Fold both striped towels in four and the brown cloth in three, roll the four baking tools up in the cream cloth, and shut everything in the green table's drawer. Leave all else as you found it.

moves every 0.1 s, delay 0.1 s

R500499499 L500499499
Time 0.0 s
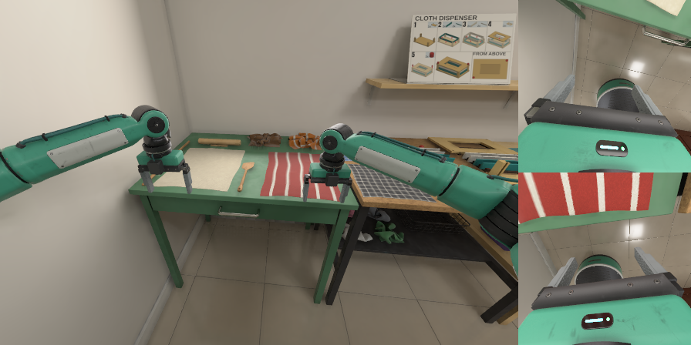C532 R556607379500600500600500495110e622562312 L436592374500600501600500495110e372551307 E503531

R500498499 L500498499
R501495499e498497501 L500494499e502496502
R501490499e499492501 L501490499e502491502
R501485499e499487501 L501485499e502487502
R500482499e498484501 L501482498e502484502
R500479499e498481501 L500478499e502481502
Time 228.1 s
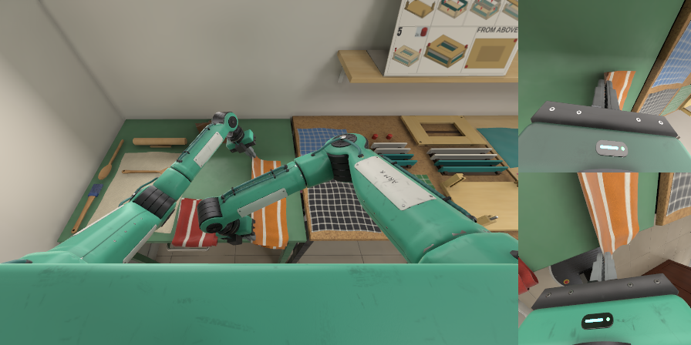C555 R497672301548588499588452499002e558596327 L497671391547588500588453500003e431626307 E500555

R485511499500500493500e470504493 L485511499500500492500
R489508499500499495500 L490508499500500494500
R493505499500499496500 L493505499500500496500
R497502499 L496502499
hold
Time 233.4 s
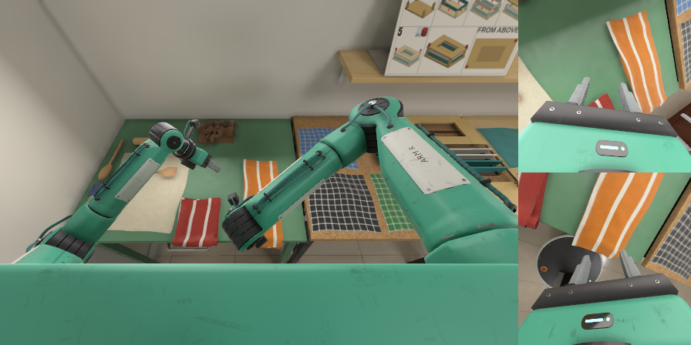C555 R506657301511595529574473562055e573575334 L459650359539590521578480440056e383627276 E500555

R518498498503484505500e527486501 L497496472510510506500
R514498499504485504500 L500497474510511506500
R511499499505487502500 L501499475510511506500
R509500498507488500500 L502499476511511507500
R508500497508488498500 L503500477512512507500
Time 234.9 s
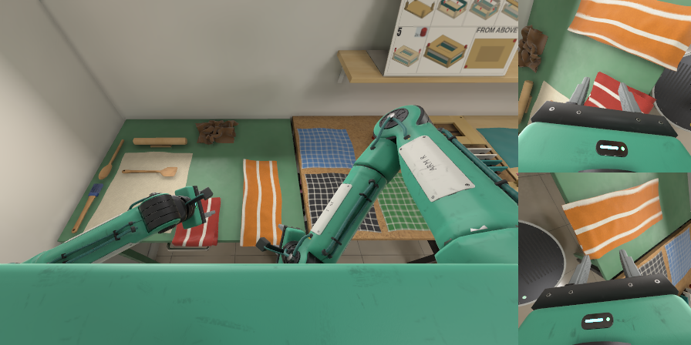C555 R520659299480579558519445581055e587581331 L464651324528579554524549416056e366620252 E500555

R504503495508488499500e515515491 L508503477511512507500
R503504495508488499500e514514491 L509505476511512507500
R503504495509489499500e513515491 L510505475512511507500
R502505494511492499500e509524488 L513507473513507505500
R501507492514496499500e506536484 L516510470514504503500
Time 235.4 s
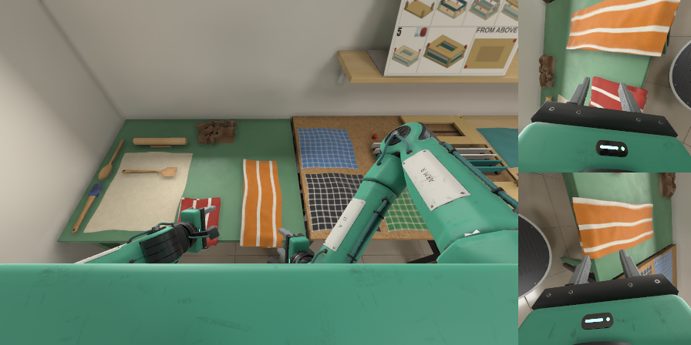C555 R521661297470571564502433574055e593588328 L468654313530571563502566425056e365620244 E500555

R501509491515499500500e503541480 L521513468515502501500
R501510490515500500500e503540478 L524516468515500500500
R501512490514500500500e503537477 L526520470515500500500
R501514491514500500500e503534476 L526522474514500500500
R500517493515500500500e503533475 L525526480515500500500e526517472
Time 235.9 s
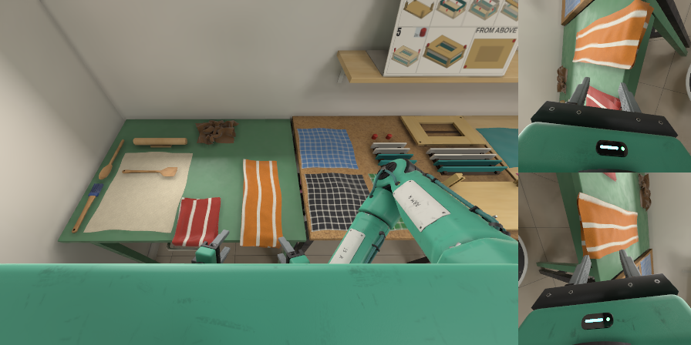C555 R521667293469552580501416555055e595608317 L479663297531552579500584445056e374628224 E500555

R500521495515500500500e504531474 L524529485515500500500e526516479
R499525497512500500500e509528472 L519530491512500500500e523514487
R498526498508500500500e514524471 L513527496508500500500e517511495
R498523498505500500500e514519473 L508523499505500500500
R498517499e512513480 L504516500503500500500
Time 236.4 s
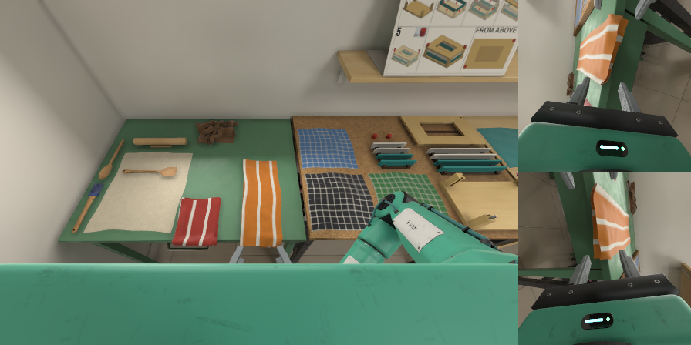C555 R520679291469534589501407536055e598624303 L489678292531535589500593463056e386636214 E500555

R499509499501499500500e508507488 L502509499
L501502499
hold
hold
L500499499501500500500
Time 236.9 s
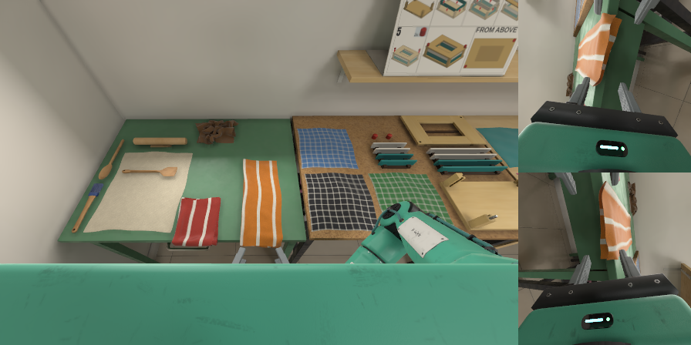C555 R519683291469532589500406534055e602628297 L490681292531533589500594465056e388638214 E500555

R500500500
R499500500
hold
hold
hold
R500499500 L500500501
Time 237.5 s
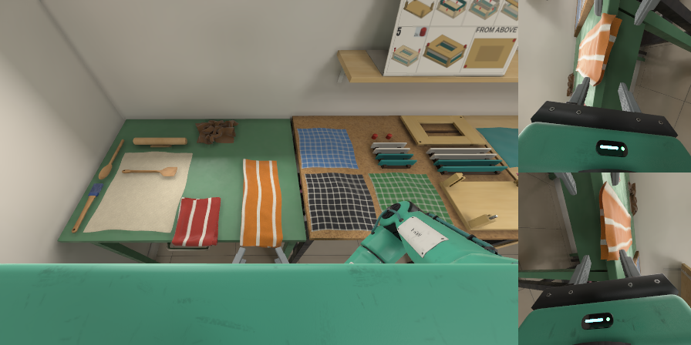C555 R519683291469533589500406534055e601628297 L490681292531533589500594466056e389638214 E500555

R499499502e504500496 L500500502
R499500504e507501495 L500500504
R499500504e506501495 L501499504
R498499505e504500497 L501499504
R499499505e504499498 L501499505
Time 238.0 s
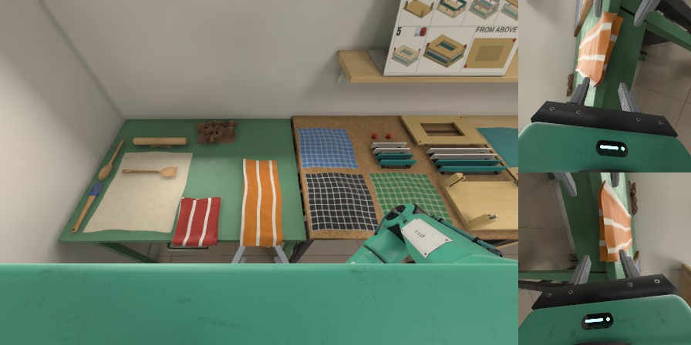C555 R518683293469533589500406535055e603628295 L490681294531533589500594466056e389638215 E500555

R499500505e503500498 L501500505
R499500505e503500498 L501500505
R499499505e502499499 L500500504
R499499505e502499499 L500500504
R498500505e502500498 L501499504
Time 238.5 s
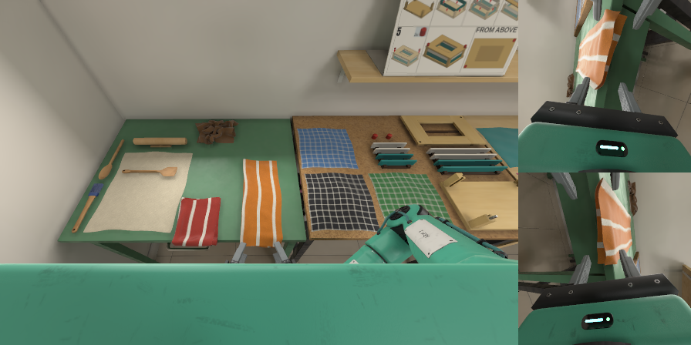C555 R518683296469533589500406534055e605628295 L490682297531533589500594466056e389639217 E500555

R498500504e502500498 L501499505
R499499504e502500499 L501499505
R499499505e502500499 L500500505
R499500505e502500498 L500500504
R499500505e502500498 L501500504500501500500
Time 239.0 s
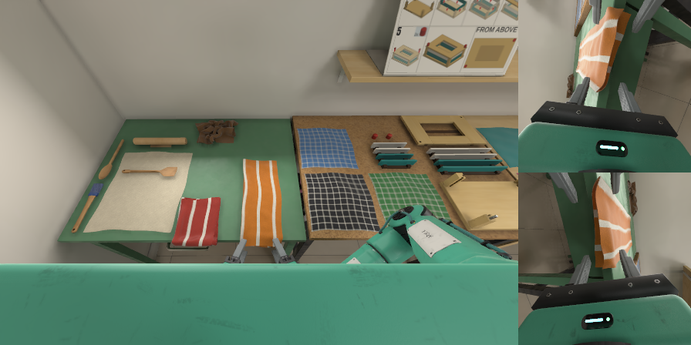C555 R517683299469533589501406534055e607627294 L491682300531533589500594466056e390640218 E500555

R499500505e502500497 L501500504
R499500505e503500497 L501500505
R499499505e503501496 L501500504
R499500504500501500500e504502494 L501500504
R499499502e503502494
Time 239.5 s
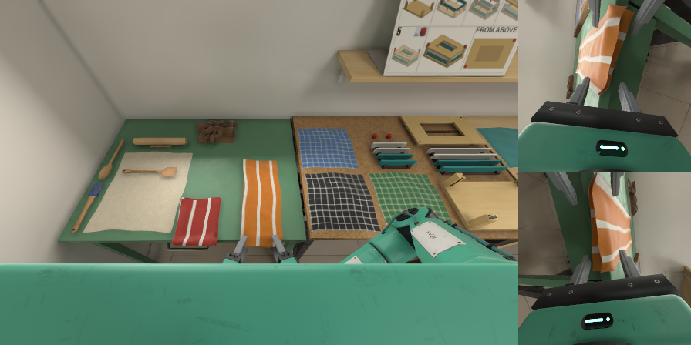C555 R516683302469533589500406534055e608627293 L491682302531533589500594466056e390640220 E500555

L500499501
R500499500
hold
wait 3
L499500499
hold
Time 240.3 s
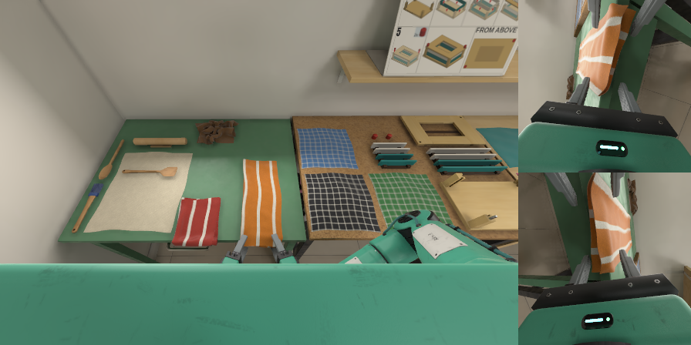C555 R516683303470533589501406534055e609628291 L491682303531533589500594466056e391640221 E500555

hold
hold
R500497498501500500497e503501496 L500497498500500500497
R500495497e506502493 L501496498
R500494496e507503491 L501495498500500500497
R500494496500500500497e507502492 L501494498
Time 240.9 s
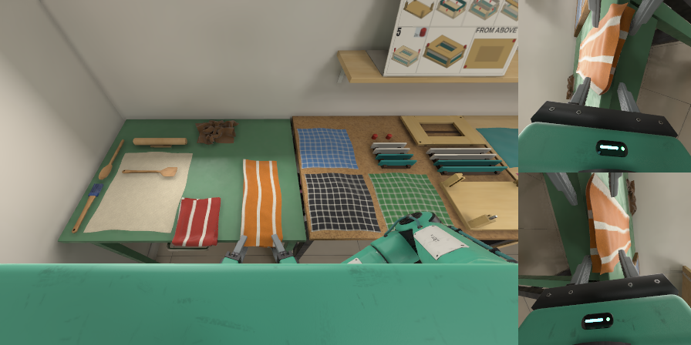C555 R516682303470532590501406534052e610629290 L491682303531533589500594465053e390640220 E500555

R500494497e505501495 L500494497500500500497
R500494497500499500497 L500495497
R500494497 L500495497500500500497
R500494498500500500497 L501495498
L501497498500500500497
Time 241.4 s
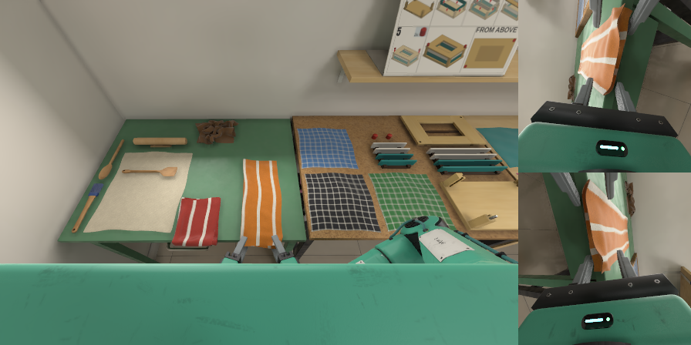C555 R516679301469532589500406534046e613629287 L491679302531533589500594465044e390640220 E500555

R500499498500500500497
L500499499500500500497
R500499499500500500497
L500500500500500500497
R500499500500500500497
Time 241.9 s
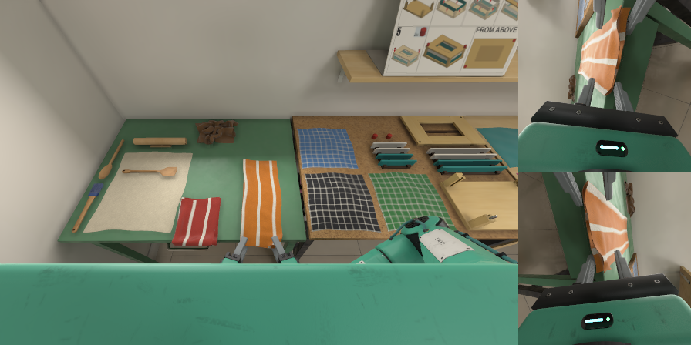C555 R516679301469532589500406534037e613629287 L491678301531533589500594465038e390640219 E500555

L500499499501500500497
R500500499500500500497
L500499499500500500497
R499499499500500500497
L500500499500500500497
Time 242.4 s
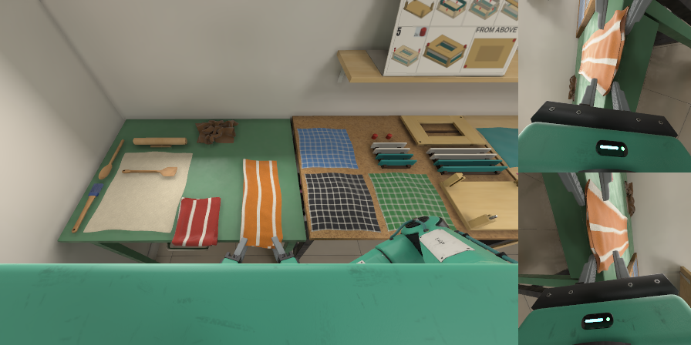C555 R516679301469533589500406534031e613629287 L491678301531533589500594466029e390640219 E500555

R500499499500500500497 L500500499
L500499499500500500497
R500500499501500500497
L500500499500500500497
R500499499500500500497 L500500499
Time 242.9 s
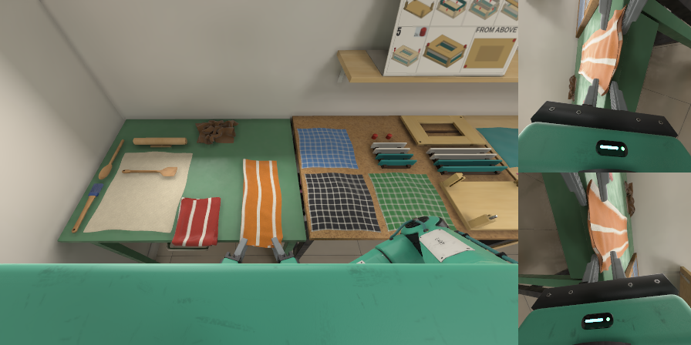C555 R516679301469532589500406534022e612629287 L491678301531533589500594465023e390640219 E500555

L500499499500500500497
R500499500500500500497 L500499500
L500500501500500500497
R500500501500500500497
R500500502 L500499501500500500497
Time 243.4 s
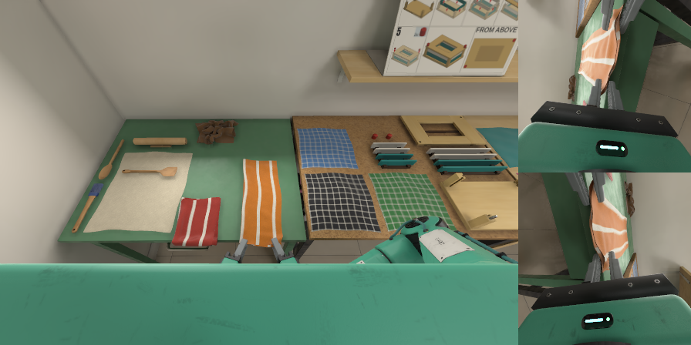C555 R516679301469532589500406534016e613629287 L491678302531533589500594465014e390640220 E500555

R501499502500500500497 L500499502
L500499501500500500497
R500499500500500500497
L500499499501500500497
R500499499500500500497
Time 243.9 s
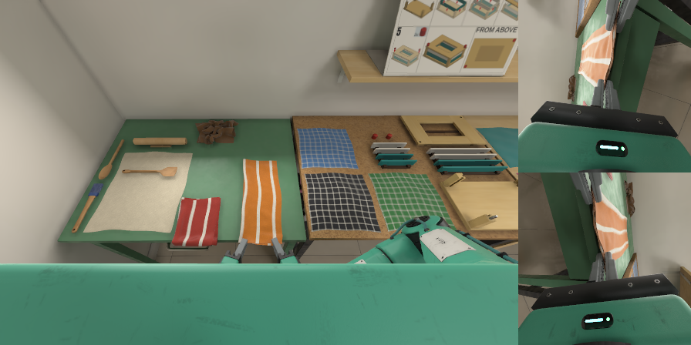C555 R516679302469533589500406534005e613628287 L491678302531533589500594465005e390640220 E500555

L500499499500500500500
hold
hold
L500500499500500500507
R500500499501500500507
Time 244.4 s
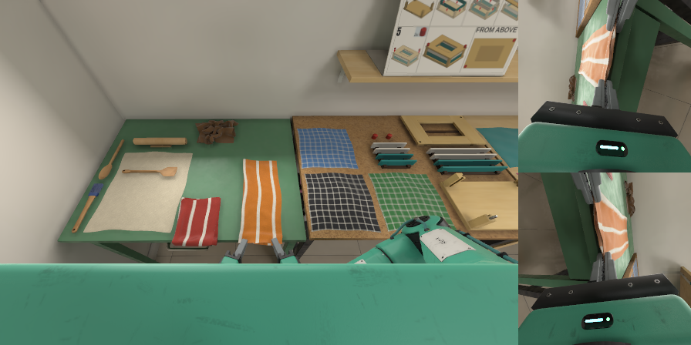C555 R516679302469533589500406534003e613628288 L491678302531533589500594465003e390640220 E500555

hold
hold
hold
hold
R500495500498500500504 L500495501499500500504
R500490501495500500500 L500490502496500500500
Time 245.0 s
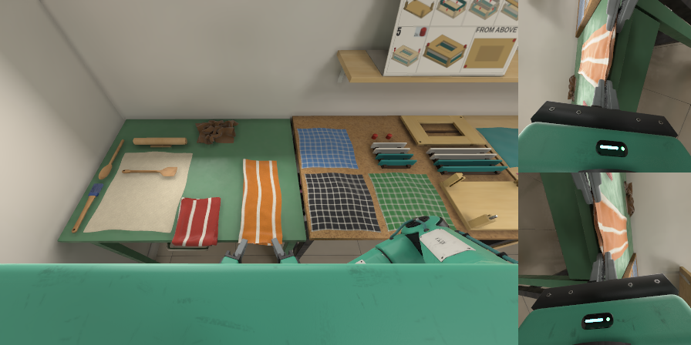C555 R516679302469532589500406534003e613628288 L491678302531533589500594465003e390640220 E500555

R500486504492500500500 L500486503493499500500
R501483506491500500500e508486510 L501483505491499500500
R502479509489500500500e510482513 L501479510489500500500
R502477513487500500500e512479514 L502477513487500500500
R502478516486500500500e512477515 L502477516487500500500
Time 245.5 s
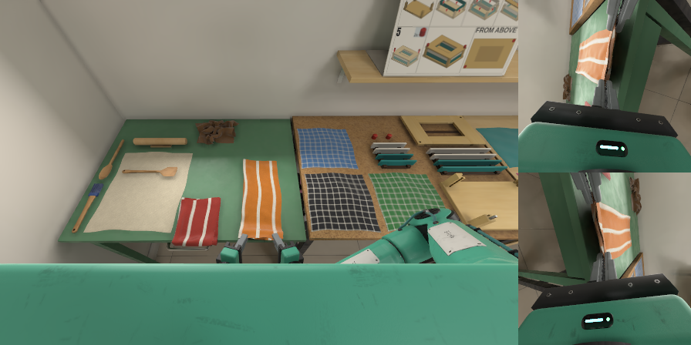C555 R517670306469547583500413549003e618620293 L492670306531547583500587451003e389641226 E500555

R502478518486500500500e511475516 L503478518487500500500
R502479519487500500500e510474516 L503479519486500500500
R502480520487500500500 L502480520486500500500
R501481520486500500500 L502481520486500500500
R501481521486500500500 L501482521486500500500
